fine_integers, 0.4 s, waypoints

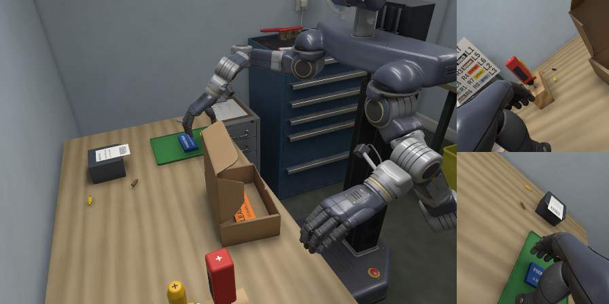R 521 -187 906, 0 0 -100, 100 -2 0, 71, tips 15 4 124, 21 90 126, 4 90 125, -12 91 122, -28 92 108. L 433 449 952, 34 0 -94, -94 0 -34, 75, tips 15 -2 124, 21 -92 125, 4 -92 125, -12 -93 122, -27 -94 108. Base. Camera 751 837 1480, -25 -80 -54, -94 34 -6
52052,-18702,90566,-22378,-22044,-31,7136,1469,373,12444,2143,8984,12569,435,9034,12538,-1238,9056,12156,-2760,9195,10821,43314,44877,95169,-20380,20309,-3546,7473,1527,-226,12419,2102,-9175,12542,430,-9224,12546,-1241,-9277,12177,-2749,-9365,10758,0,0,0

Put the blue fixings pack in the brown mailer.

55993,-28600,86758,-22198,-22305,37,7179,1473,293,12440,2136,8924,12566,434,9017,12536,-1231,9030,12160,-2717,9171,10811,43332,44850,95236,-20369,20301,-3536,7439,1540,-198,12417,2097,-9152,12534,431,-9220,12551,-1243,-9223,12179,-2745,-9363,10781,-17,16,1
